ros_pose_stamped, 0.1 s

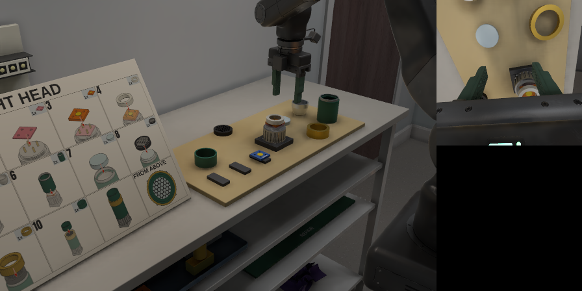R 579 -268 121, 0 0 -100, -98 18 0, 68. Base. Camera -36 760 560, 57 -69 -45, -77 -64 0
pose: {position: {x: 0.5788, y: -0.2678, z: 0.1212}, orientation: {x: 0.640, y: -0.768, z: -0.001, w: 0.001}}
gripper: {position: 0.0675}
base: {forward: 0.0000, left: 0.0000, turn_left: 0.000}

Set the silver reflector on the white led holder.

pose: {position: {x: 0.5907, y: -0.3208, z: 0.1121}, orientation: {x: 0.616, y: -0.788, z: -0.002, w: 0.001}}
base: {forward: 0.0000, left: 0.0001, turn_left: 0.000}
